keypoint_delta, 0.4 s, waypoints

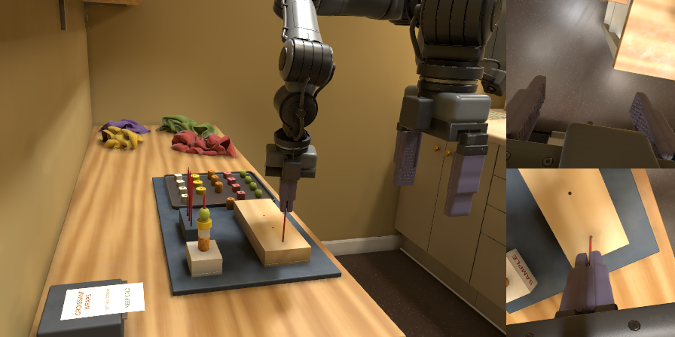R 82 331 831, 0 99 16, 100 0 1, 2. L 226 178 514, 0 100 0, -27 0 96, 94. Base. Camera 471, 1 30 95, 100 -4 0

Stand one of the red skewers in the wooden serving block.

R500499532505504463496503463 L500500500 B500500500
